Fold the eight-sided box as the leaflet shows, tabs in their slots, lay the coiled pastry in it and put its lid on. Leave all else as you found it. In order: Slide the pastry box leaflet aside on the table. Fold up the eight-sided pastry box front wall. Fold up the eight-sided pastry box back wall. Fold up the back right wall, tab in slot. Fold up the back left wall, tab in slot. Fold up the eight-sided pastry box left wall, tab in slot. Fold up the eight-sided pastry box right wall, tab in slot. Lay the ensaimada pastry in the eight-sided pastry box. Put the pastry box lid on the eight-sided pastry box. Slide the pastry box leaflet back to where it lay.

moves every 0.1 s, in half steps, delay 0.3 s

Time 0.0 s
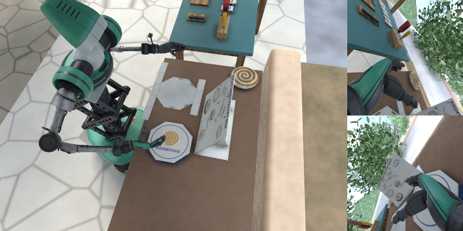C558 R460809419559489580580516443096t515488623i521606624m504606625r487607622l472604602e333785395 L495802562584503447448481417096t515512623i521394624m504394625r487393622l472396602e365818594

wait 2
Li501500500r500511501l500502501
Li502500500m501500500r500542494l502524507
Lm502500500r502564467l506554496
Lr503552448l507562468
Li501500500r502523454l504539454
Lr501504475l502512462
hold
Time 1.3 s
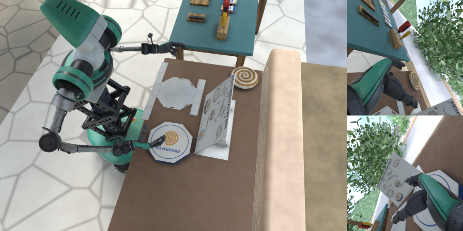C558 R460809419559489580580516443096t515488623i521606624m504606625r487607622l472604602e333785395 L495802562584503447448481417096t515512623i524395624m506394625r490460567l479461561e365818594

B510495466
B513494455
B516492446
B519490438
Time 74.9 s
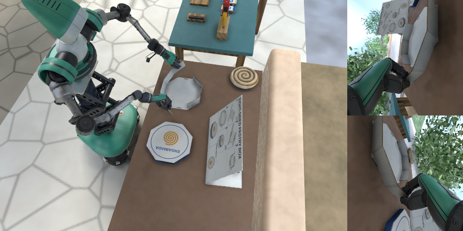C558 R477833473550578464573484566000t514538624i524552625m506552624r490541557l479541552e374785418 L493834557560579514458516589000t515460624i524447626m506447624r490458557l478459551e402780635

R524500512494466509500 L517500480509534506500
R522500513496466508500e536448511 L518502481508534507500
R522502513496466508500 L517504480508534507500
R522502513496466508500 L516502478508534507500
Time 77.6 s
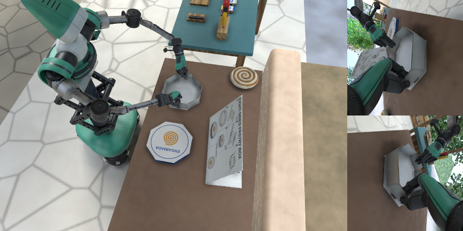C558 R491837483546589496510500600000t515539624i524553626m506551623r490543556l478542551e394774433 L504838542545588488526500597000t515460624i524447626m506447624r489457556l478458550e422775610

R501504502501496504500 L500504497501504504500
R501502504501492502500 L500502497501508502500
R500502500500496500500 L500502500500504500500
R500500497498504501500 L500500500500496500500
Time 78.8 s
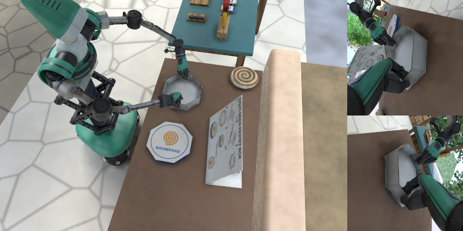C558 R492839483542591496511499599000t514539624i524553626m506552623r490543556l478542551e395775435 L505840542540591489524500597000t515460624i524446626m506446624r489457556l478458550e423775608

R500506500
Rt501510497
hold
hold
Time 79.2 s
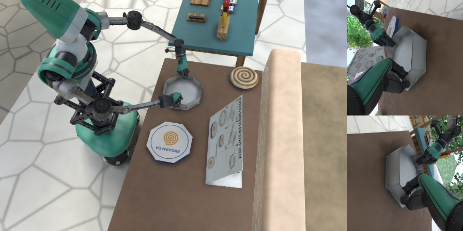C558 R492839483542591497509499600000t514539624i524552626m506552623r490543556l478542551e395776435 L504840542540591489526500597000t515460624i523447626m506447624r489457556l478458550e424775607

Rt501505498i499496498m500498499 L500506500t501493498i499505498m500503498
R498504501t500501500i500501500m500501500 L500504500t500499500i500499500m500501500
R498502501t500499500 Lt500501500m500499500
Rt500499500i500502500m500502500 L500502500t500501500i500498500m500498500
R500498500t500498500i500502500m500502500 L498500501t500502500i500498500m500497500
R498494501t500498500i500503500m500503500 L498494501t500502500i500497500m500497500
R496488501t501491500i500511500m500510501r500498504l500498503e501486494 L498490501t501508500i500491500m500491501r500500503l500501503
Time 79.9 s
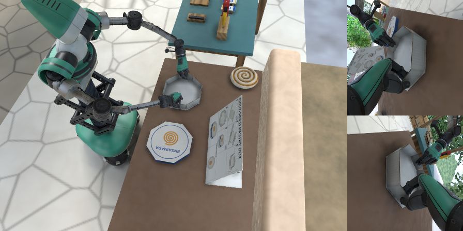C558 R491840483542591497509499600002t514537624i524554626m506553623r490543556l478542551e395776435 L504841542540591489526500597001t514462625i523445626m506446624r489457556l478458550e424775607

R494484499t501486500i500516500m500515502 L496484501t501513500i500486500m500486501r500501504
R490472500t501482500i500519500m500519502r500498507l501498506 L490472503t501517500i500483500m500482501r500502507l501502506
R487464502t500481500i500519500m500520501r500500504l500500504 L485462504t500518499i500482499m500482500l501501503
R486454501t500483500i500517500m500518500r500500503l501500502 L485454504t500518500i500483500m500482500r500500504
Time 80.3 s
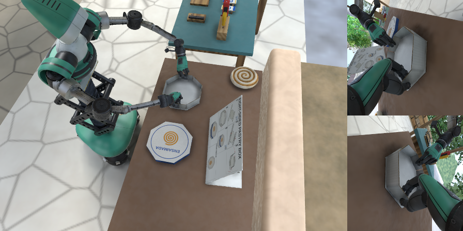C558 R491838483542591497509499600019t514529624i524564625m506562624r490542558l478540553e395773434 L504839542540591489526500597017t515469625i523437626m507437625r490458558l478459553e423774608

R484452502t500489500r500500502l500500502 L485452504i500487500r500500502l500500502
R487450502500502500500r500500502 L486450505501498502500r500500502
R489450506502506499500r500500502 L486450505501496504500e496470521
R490444510503514490500r500500502l500500501e483464470 L486450505499488508500r500500502l501500502
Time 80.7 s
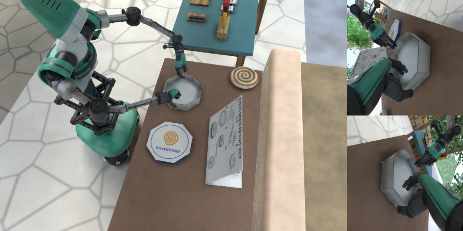C558 R488829483542591497509499600062t515508624i524585626m506585625r490541563l478540557e393769429 L501830543540591489526500597059t515490625i523416626m507415625r490459564l478460556e422770614

R492438513506524481500e475456464 L488452507498478511500
R495420516511530474500r500499501l501500501e471450464 L490446507497472512500
R499402518517534472500e473446470 L493438508495468514500
R503392518525534476500e475452476 L499434508494462515500
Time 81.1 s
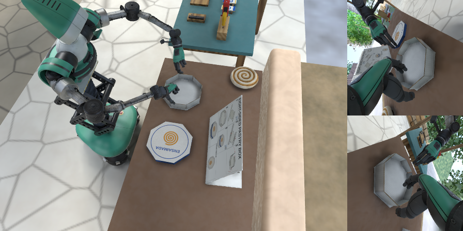C558 R486817485548588494520496598065t515507624i524587626m506586625r490541565l478540558e389762423 L498819544536593492517502599064t515493625i523413626m507414625r490459566l479461559e420764618

R505394516531534482500l500499501 L503436510492460516500
R510396513536536488500 L508432514490456517500
R513400510541536494500 L510432517489454518500
R516410508543536500500 L513432520484452519500
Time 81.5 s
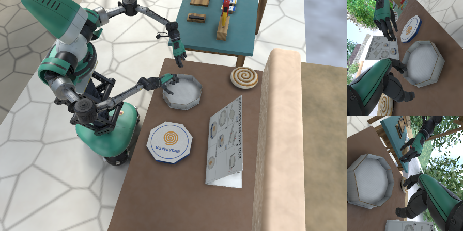C558 R487794488561579494541475588065t515507624i524587626m506586625r490540566l479539559e384752418 L497806546527596497489507599064t515493625i523413626m507414625r490459566l479460559e418758622

R518422507545536506500 L514436522483452520500
R520434507546536511500 L515442524483454520500e492472509
R523444508545534516500e523498520 L515446524482456519500
R523458510544530519500e525494524 L515448524480458520500
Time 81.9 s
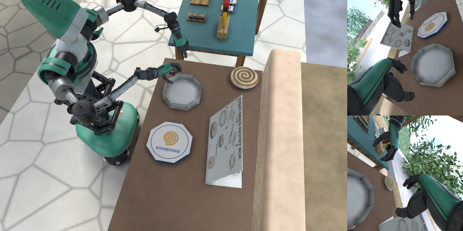C558 R490775491560580502562452562065t515507624i524587626m506586625r490540566l479539560e384754418 L500791550514599493454513588064t515493625i523413626m507414625r490459566l479460559e417752625

R521464512544530522500 L514452525478460521500
R519474516544528525500 L515456526478460521500
R517482520542526529500 L513460528480462523500
R516490525541526532500 L512464526480464523500
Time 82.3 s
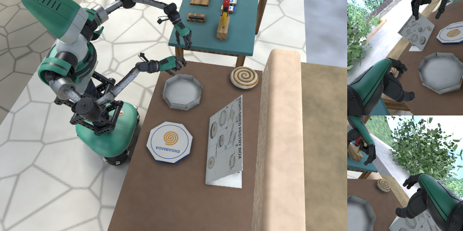C558 R495765493550585516580447527065t515507624i524587626m506586625r490540566l479539560e389754422 L503780555503598481427515567064t515493625i523413626m507414625r490459566l479460559e415748627

R514492529538526534500 L512468526478464521500
R508498534538524537500 L512470526478464521500
R504502539536522538500e527488542 L512470529477464522500
R500506543532520539500 L510476527478466524500
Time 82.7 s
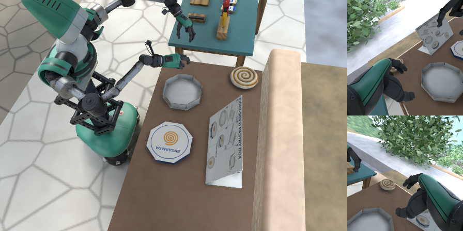C558 R498762499535587535593464495065t515507624i524587626m506586625r490540566l479539560e395754430 L505772560494594465410510542064t515493625i523413626m507414625r490459566l479460559e414746628

R495508544526518538500 L509480526480470523500
R495508536520514530500 L506486518483478518500
R495504524512510519500 L504490512490486510500
R497502510504504509500 L502494506495494504500
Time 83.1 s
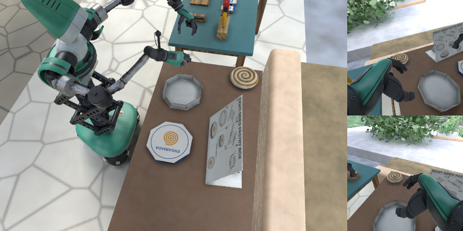C558 R497764509516584552597496476065t515507624i524587626m506586625r490540566l479539560e401752440 L507767565489585448401498517064t515493625i523413626m507414625r490459566l479460559e413745628

R498498501
L499500498500500500500
hold
L500500500r501504502l501503503
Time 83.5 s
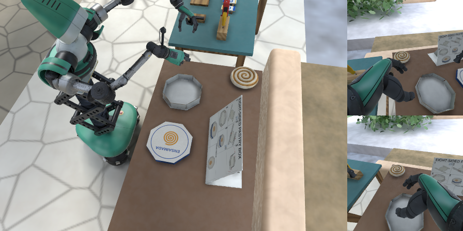C558 R496764512511582556596507471065t515507624i524587626m506586625r490540566l479539560e402751443 L508765567489582443401494511064t515493625i523413626m507414625r490459566l479460559e413745629

Lr500500508l500500507
R500500500 Lr499498510l499499508
Lr498497510l498498509
Lr499496510l498497509
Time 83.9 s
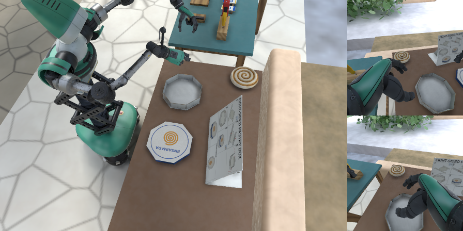C558 R496764512511582556596506472065t515507624i524587626m506586625r490540566l479539560e402751443 L508765567489582443401494511064t515493625i523413626m507414625r490462569l479462562e413745629

Lr499495510l499496509
Lr500494510l499495509
Lr500493510l500494508
Lr500492510l500493508
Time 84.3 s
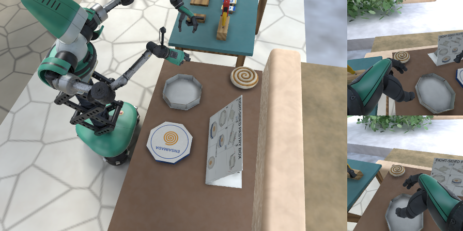C558 R496764512511582556596506472065t515507624i524587626m506586625r490540566l479539560e402751443 L508765567489582443401494511064t515493625i523413626m507414625r488457583l477459574e413745629

Lr500491509l500492508
Lr500490509l499491507
Lr499489508l499491507
Lr499488507l499490506
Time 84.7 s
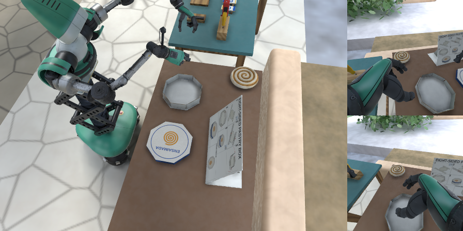C558 R496764512511582556596506472065t515507624i524587626m506586625r490540566l479539560e402751443 L508765567489582443401494511064t515493625i523413626m507414625r488447595l477451584e413745629

Lr499487506l499489505
Lr499486505l498488504
L497498500r499486504l498488503
Lr499485503l498488502
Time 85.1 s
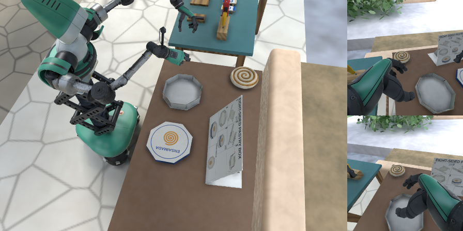C558 R496764512511582556596506472065t515507624i524587626m506586625r490540566l479539560e402751443 L508765567489582443401494511064t515493625i523413626m507414625r487433605l475439593e413745629

Lr499484502l498487501
Lr499484501l498487500
Lr499484499l497487499
Lr499484498l497487498
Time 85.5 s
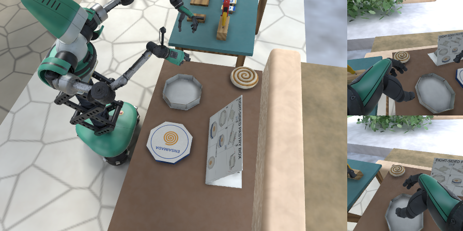C558 R496764512511582556596506472065t515507624i524587626m506586625r490540566l479539560e402751443 L508765567489582443401494511064t515492625i523413626m507414625r486414610l473423596e413745629

Rr500498505l502499505 Lr500488499l497489499
Rr499502510l501502508 Lr500491500l498492499
Rr498502510l499501509 Lr500494501l499494500
Rr498503510l498502509 Lr499494501l499495500
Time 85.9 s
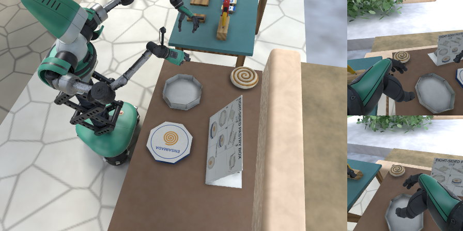C558 R496764512511582556596506472065t515507624i524587626m506586625r490540567l479538561e402751443 L508765567489582443401494511064t515493625i523413626m507414625r485394609l469407595e413745629

Rr499505510l498503509 Lr499494500l499496500
Rr500506510l499505509 Lr500494500l499496500
Rr500507510l499506509 Lr500494500l499496500
Rr500508510l500507508 Lr500494500l499496500
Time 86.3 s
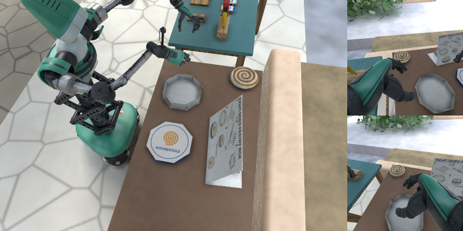C558 R496764512511582556596506472065t515507624i524587626m506586625r488542580l477540573e402751443 L508765567489582443401494511064t515493625i523413626m507414625r485386610l468400595e413745629

Rr500509509l500508508 Lr499494499l499495499
Rr500510509l500509507 Lr499494499l499495499
Rr500511508l499509507 Lr499494498l499495499
Rr499512507l499510506 Lr500494498l499495499
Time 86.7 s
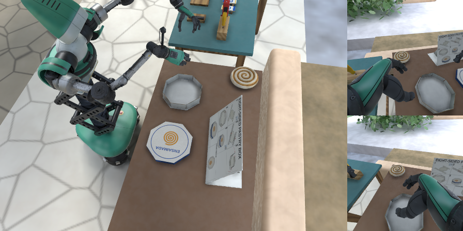C558 R496764512511582556596506472065t515507624i524587626m506586625r488552593l476548584e402751443 L508765567489582443401494511064t515493625i523413626m507414625r484378609l466394594e413745629

Rr499512507l499511505 Lr500494498l499495498
R500504500r499513506l499511505e504510502 L500504500r500495498l499495497
R500518500r499514505l498512504e508542504 L502518499r500495498l499495497e509538498
R503538500501500502500r499515504l498512503e515574506 L502536499501500502500r500495497l499495497e514572499
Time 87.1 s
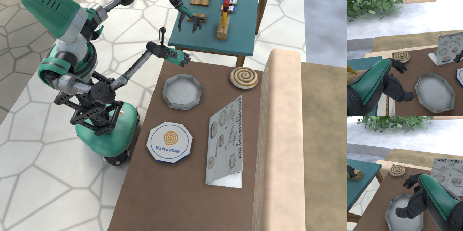C558 R496764512511582556596506472065t515507624i524587626m506586625r488566603l475560592e402751443 L508765567489582443401494511064t515493625i523413626m507414625r484370607l465387593e413745629

R504552499r499515502l497513502e519592508 L503552500r500495497l499496497e517588500
R504560499r499516501l497513501e519598508 L503560500r499495497l499496497e516592501
R503554500r499516500l497513500e516588508 L503554500498500501500r499496498l499496497e514586499
R498544501500500500500r499516499l497514498e515576506 L500544500r499496497l499497497e513574498
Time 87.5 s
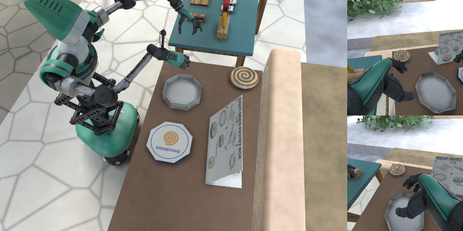C558 R497772512510582556596507472065t515507624i524587626m506586625r487584609l473576597e405765444 L508773566488582444401493511064t515492625i523413626m507414625r483364604l463381589e415757629

R496534501r499512499l497513498e516566505 L497534500r500496497e512564499
R498536501r500509500l498510498e516566505 L497536500r500495496e513566500
R500540500r500507501l499507499e519570508 L499538498e513572498
R498536501r500506501l499506500e518572511 L500538500e515572496
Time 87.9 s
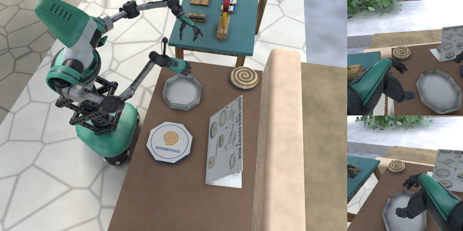C558 R497783512511582556596507472065t515507624i524587626m506586625r485604609l469593596e408783445 L508783567488582443401493510064t515492625i523413626m507414625r482358600l462377585e418774629

R498528501r499506500l499505500e520568513 L497528500e518570494
R496514501r499506500l499505500e520558517 L496514501500500497500e518564491
R494500502499500498500r499506500l499505499e513536518 L496498501e514542489
R497492502r500506500l499505499 L496492501
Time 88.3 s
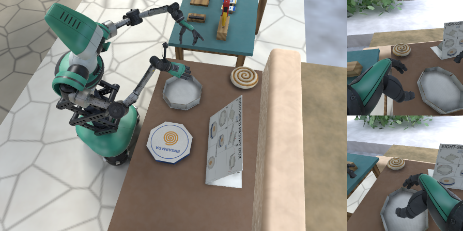C558 R497791512511582556596507471065t515507624i524587626m506586625r485612610l467602595e412798448 L508791567488582443401493510064t515493625i523413626m507414625r482355597l462377585e421790628

Rr500506499l499505499
R497502500r500506499l499505498
Rr500506499l499505498
Rr500505499l499505498
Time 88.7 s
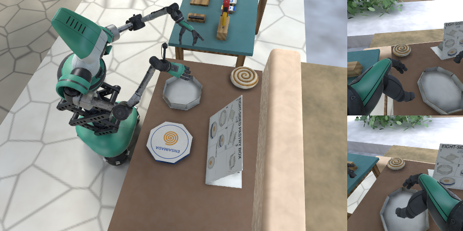C558 R496790512511582556596506471065t515507624i524587626m506586625r484620609l466608594e414802450 L508791567489582443401494510064t515493625i523413626m507414625r483355597l462377585e423795627

Rr500505498l499504498 B502500500
Rr499506498l499504498 B506501501
Rr499505498l499504497 B510501501
Rr499505498l499504497 B514501501
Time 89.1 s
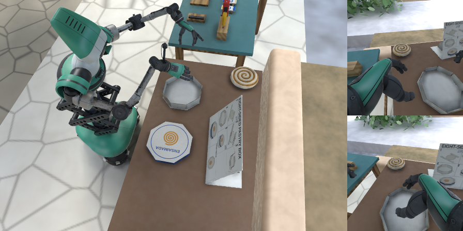C558 R497790512511582556596506471065t515507624i524587626m506586625r484627608l465615591e414802450 L508791567489582443401494510064t515493625i523413626m507414625r483355597l462377585e423795627

Rr500505497l499504497 B518501501
Rr500505497l499503498 B521502502
Rr500505497l499503498 B524502502
Rr500504498l499502498 B527502502
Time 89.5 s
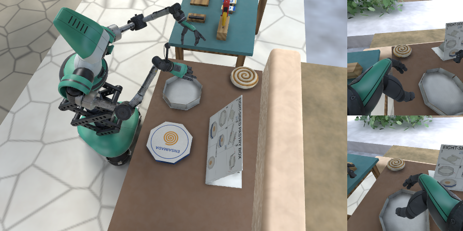C558 R502790512511582556596506472065t515507624i524587626m506586625r483634605l463620588e420802449 L513791566489582443401494510064t515493625i523413626m507414625r483355597l462377585e428795627

Rr500504497l499502498 B530503503
Rr499504497 B532503503
Rr499504496 B534503502
B536503503
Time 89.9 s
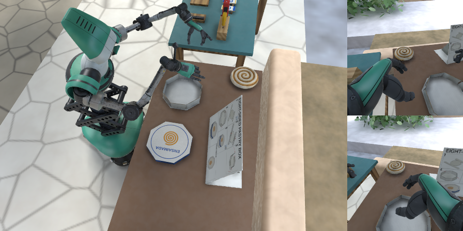C558 R514790512511582556596506472065t515507624i524587626m506586625r483640601l462623585e432802449 L525791566490582443401494509064t515493625i523413626m507414625r483355597l462377585e439795626

B537503503
B537503503
B537503503
B537503503
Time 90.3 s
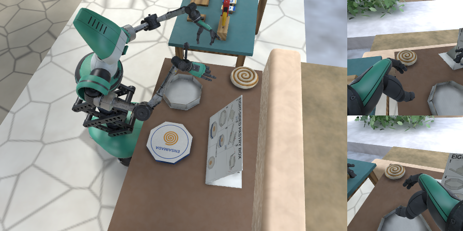C558 R529790512510582556596506473065t515507624i524587626m506586625r482644598l462624585e448802448 L540791566490582443401494509064t515493625i523413626m507414625r483355597l462377585e454795625

B536503503
B534503503
B533503503
B531503502
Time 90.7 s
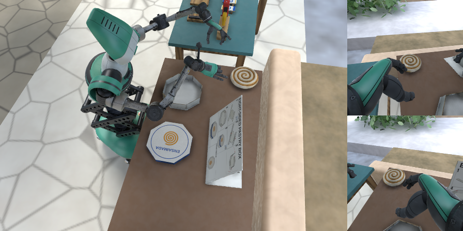C558 R546790512510582556596507474065t515507624i524587626m506586625r482644597l462624585e465802447 L555791566491582443400494508064t515493625i523413626m507414625r483355597l462377585e469795625

B528503502
B525502502
B522502502
B519501502
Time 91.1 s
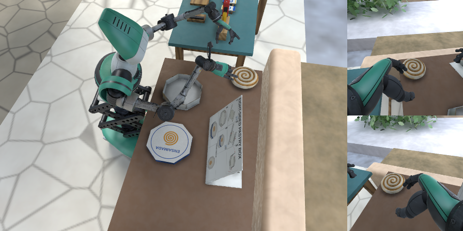C558 R559791512509582556597507475065t515507624i524587626m506586625r482644597l462624585e479802447 L569791567491582443400494507064t515493625i523413626m507414625r483355597l462377585e481795624

B515501501
B511501501
B507501500
hold
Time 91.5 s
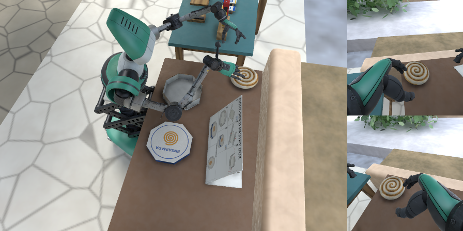C558 R568791512509582556597507475065t515507624i524587626m506586625r482644597l462624585e488802446 L577791567491582443400494506064t515493625i523413626m507414625r483355597l462377585e489795624

hold
hold
R504508499501500502500 L507510500502502499500
R516522498501498504500 L519524498504502495500
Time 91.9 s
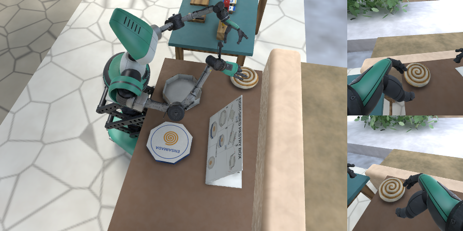C558 R569791512509582556597507475065t515507624i524587626m506586625r482644597l462624585e489802446 L578791567491582443400494507064t515493625i523413626m507414625r483355597l462377585e491795624

R532542496503496508500 L533544498505504494500
R542560493503496508500 L546560498508506491500
R549572496503498508500 L553570498507506492500
R552576496 L556572498505504494500
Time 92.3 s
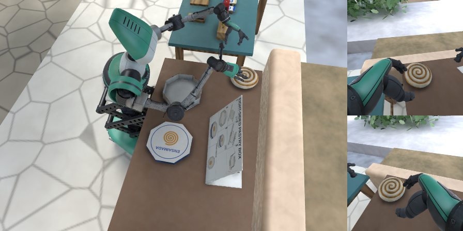C558 R573795511505582557597510477065t515507624i524587626m506586625r482644597l462624585e489803447 L582796567493583445400497508064t515493625i523413626m507414625r483355597l462377585e492797622

R553578498 L553574498500500497500
R554578495499502496500 L550574497498496501500
R551574494498502491500 L546574495495494506500
R546568495497504490500 L540570493492492509500
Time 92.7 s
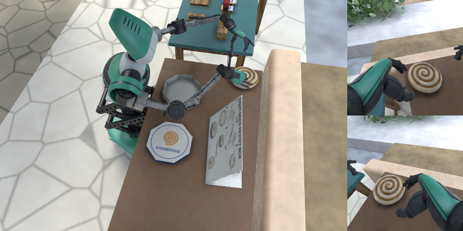C558 R584811511501581559597514478065t515507624i524587626m506586625r482644597l461624585e490806452 L594812566494585448401500512064t515493625i523413626m507414625r483355597l462377585e496801616

R533552498497504490500 L530554493492492506500
R522534499497502492500 L516534495495494504500
R510514500 L506514498
hold
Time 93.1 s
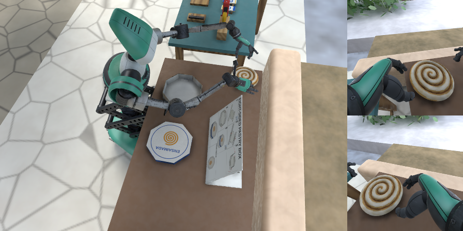C558 R594826510507582558597508477065t515507624i524587626m506586625r482644597l461624585e490808456 L602827565492582444400495507064t515493625i523413626m507414625r483355597l462377585e500804607

L500498500500500500500
hold
hold
hold
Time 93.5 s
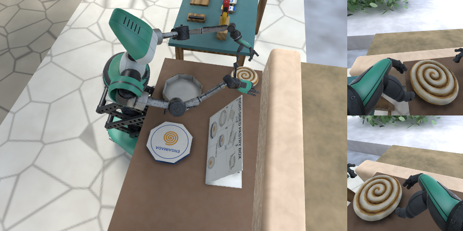C558 R595828510508582557597507477065t515507624i524587626m506586625r482644597l461624585e490808457 L603829565492582443400494506064t515493625i523413626m507414625r483355597l462377585e501804606

hold
R500498500
R502498499 L500498500
hold
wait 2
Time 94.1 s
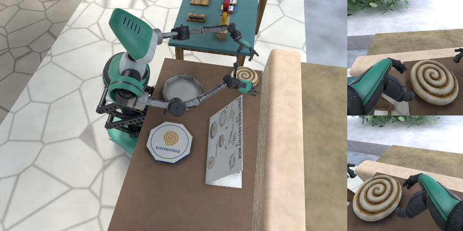C558 R595828510508582557597507476065t515507624i524587626m506586625r482644597l461624585e490808457 L603829564492582443400494506064t515493625i523413626m507414625r483355597l462377585e501804606

R503512498 L505512496
R509526496 L511528494
R511540494502502499500 L512542493500500503500
R511546494 L512548496
R506546498 L506548495
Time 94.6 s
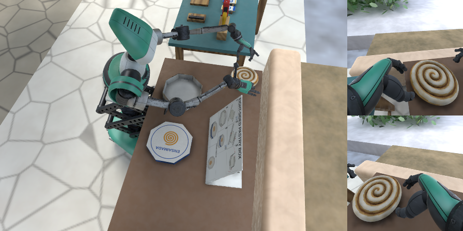C558 R596830509508582557597507476065t515507624i524587626m506586625r482644597l461624585e490808458 L604830564492582443400494506064t515493625i523413626m507414625r483355597l462377585e502805604

R502540503 L502542496
R500532507 L500530493
R501522512 L496522488
R502512519e504492509 L496512481
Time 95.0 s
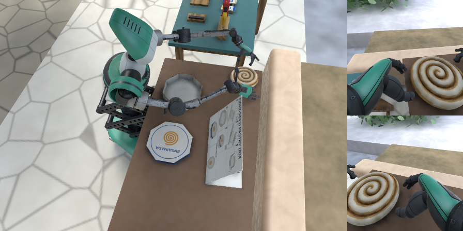C558 R598839509509581557597506476065t515507624i524587626m506586625r482644597l461624585e489811460 L606841563491582443400493506064t515493625i523413626m507414625r483355597l462377585e503807600

R502504523e506486511 L496502478e498502504
R503498520e506486511 L496502478
R502498519e504486512 L497500482
R500498517e503488510 L497500482
